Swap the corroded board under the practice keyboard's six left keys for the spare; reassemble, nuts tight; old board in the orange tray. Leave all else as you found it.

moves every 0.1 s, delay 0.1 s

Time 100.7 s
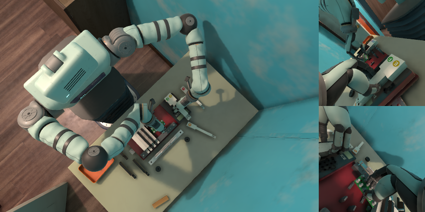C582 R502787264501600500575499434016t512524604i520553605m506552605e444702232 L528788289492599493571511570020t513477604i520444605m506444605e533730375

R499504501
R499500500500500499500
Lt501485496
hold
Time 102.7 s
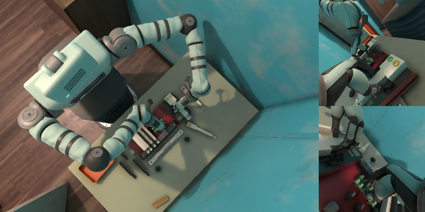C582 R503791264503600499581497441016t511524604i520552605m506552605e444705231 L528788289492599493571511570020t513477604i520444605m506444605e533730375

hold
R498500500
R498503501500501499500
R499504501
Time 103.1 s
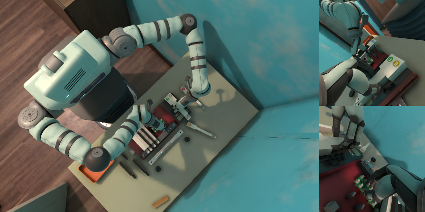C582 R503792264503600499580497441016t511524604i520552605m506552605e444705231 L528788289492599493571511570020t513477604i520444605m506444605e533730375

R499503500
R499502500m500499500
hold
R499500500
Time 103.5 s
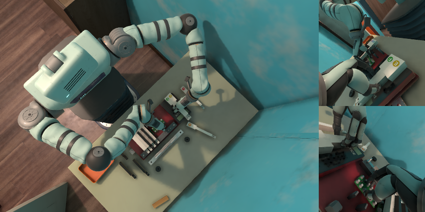C582 R503793265503600499580497440016t511524604i520552605m506552605e445707231 L528788289492599493571511570020t513477604i520444605m506444605e533730375

hold
Rt503507499
hold
Rt502505499i500497499
Rt501502500i500499500m500499500
Rt500499500i500501500m500501500
Rt500498500i500501500m500502500
Rt500498500i500502500m500503500
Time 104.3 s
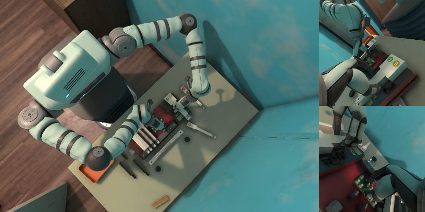C582 R503793265503600499580497440019t511522604i520553606m506553605e445707231 L528788289492599493571511570020t513477604i520444605m506444605e533731375

Rt500498500i500503500m500503500
Rt500497500i500504500m500503500
R498499500i500504500
Rt500497500i500504500
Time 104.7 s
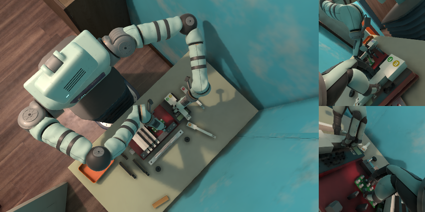C582 R503793265503600499580497440024t511520604i520556605m506556605e445707231 L528788289492599493571511570020t513477604i520444605m506444605e533730375

hold
R499497500t501500500i500500501 L499497500
R499486500t500501500i500499500e499489502 L498492500
R498475499500498500500t501501500i500501500m500501500 L496485499
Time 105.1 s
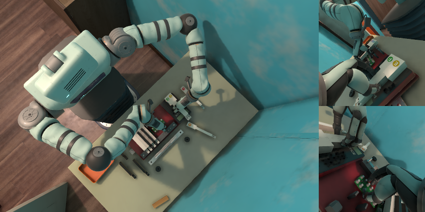C582 R503791264503600499580497440026t511519604i520558606m506557605e444705231 L528787289492599493571511570020t513477604i520444605m506444605e533730375

R494474494500492500500t501502500i500501499 L491481495
R489479488500486500500t501501500i500501500 L484480489
R483484480500483500500t501501500 L474484481m499506498
R479488474500482500500 L466489475
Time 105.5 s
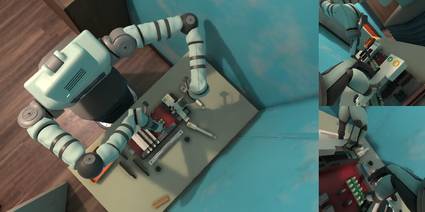C582 R499782259504600500590497456026t512520604i520559605m506558605e436698221 L522779284493599493571510570020t513477604i520444605m505444605e534728372

R478491471500482500500 L461493471
R477494471500482500500 L458495470
R477495471500482499500e461498471 L459498472
R476496470500483500500 L463499475
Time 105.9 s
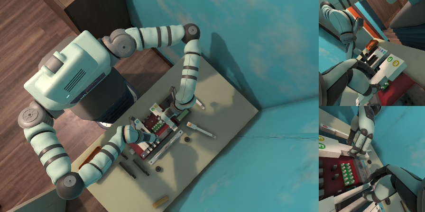C582 R490780246505600500598495482025t512520604i520559605m506558605e419697206 L505778271493599493571510570020t513477604i520444605m505444605e536732360

R476497470500483500500 L470500479
R477498470500482500500 L476502484e500505477
R477499471500482500500 L483505489
R477499471500482500500 L490507494
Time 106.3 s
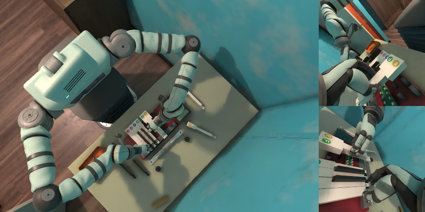C582 R480779233505600502599495509025t512520604i520559605m506558605e402694199 L494780263493599493571510570020t513477604i520444605m505444605e537734351

R477501472500482501500 L495504498
R478500471499483500500
R479499471499483499500e510470519
R478500471500482499500e503488508 L500499501
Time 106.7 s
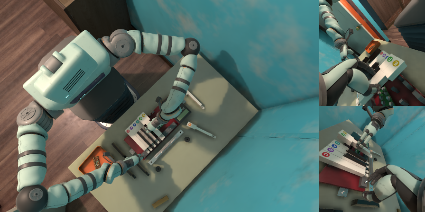C582 R470780220506600502593494535025t512520604i520559605m506558605e399682204 L493781263492599493571510570020t513477604i520444605m505444605e537735350

R477503473500482501500e495503497
R478506474499482501500e490511491
R482507479499482501500e494516490 Lt501485495
R487509485500483501500e498517491
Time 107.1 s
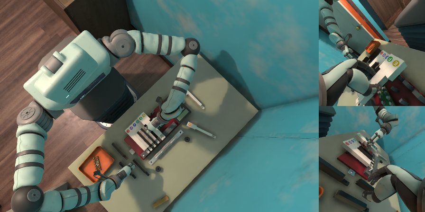C582 R461782209505600503580494559025t512520604i520559605m506558605e395685201 L493781263492599493571510570020t513477604i520444605m505444605e537736350

R493514492500488500500e501520491
R497517498500493500500e503520492
R498511500e503514495
Re503507498 L499498501
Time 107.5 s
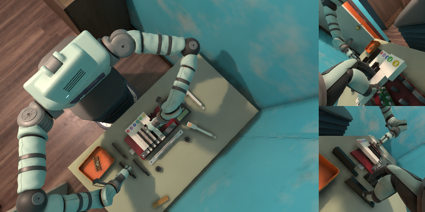C582 R459788206504600504572494569025t512520604i520559605m506558605e395691198 L493781263492599493571510570020t513477604i520444605m505444605e537736350

R500499501 Lt500485496
hold
Lm500506498
R499499501
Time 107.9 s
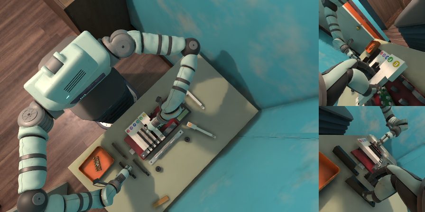C582 R460789206504600504572494569025t512520604i520559605m506558605e395692198 L493781263492599493571510570020t512477604i520444605m505444605e537736350

Lt502485495
R500499502 L500499501
hold
Lt502485496
hold
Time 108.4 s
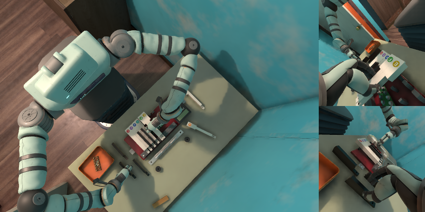C582 R460789206504600504573494569025t512520604i520559605m506558605e395693198 L493781263492599493571510570020t512477604i520444605m505443605e537736350

hold
Lt503486496
hold
Lt503486496
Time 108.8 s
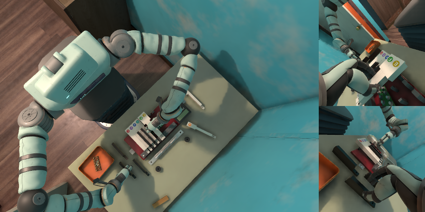C582 R460789206504600504573494569025t512520604i520559605m506558605e395692198 L493781263492599493571510570021t513477604i520444605m505444605e537736350

hold
hold
Lt501485495
Lm500505498
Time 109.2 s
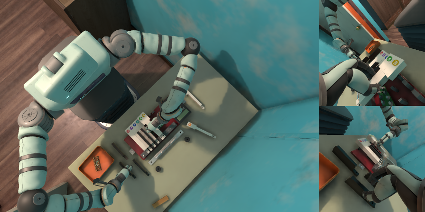C582 R460789206504600504573494569025t512520604i520559605m506558605e395692198 L493781263492599493571510570021t514477604i520444605m505444605e537736350

Lt500485495
Lt499486496
Lm500506498
hold
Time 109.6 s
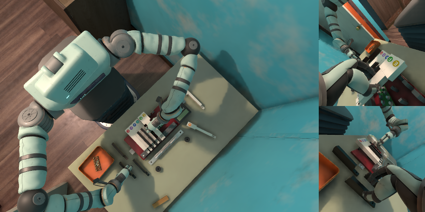C582 R460789206504600504573494569025t512520604i520559605m506558605e395693198 L493781263492599493571510570020t512477604i520444605m505443605e537736350

Lt502486496
Rt500503500i500497500m499497500 Lt503486496
R499501501499498500500t501503500i500498500m499499500 L499501502499499498500
R500504501499497500500t501507499i500496499m500497499 L499504502498498497500t503486496
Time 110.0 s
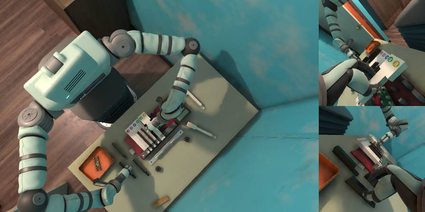C582 R460789206504600504572495570022t513522604i520557605m505556605e395693198 L493782263493599492571510570021t513477604i520444605m506443605e537736350

R500507501t501500500i500499500m501500500e502512495 L499502502498499498500t503486496
R499508501t500503500i500498500m500498500e499515495
R499507500t500499501m500499501e500512496 Lt502486496
R499504501t500502500m499499500e501510497 Lt500486496
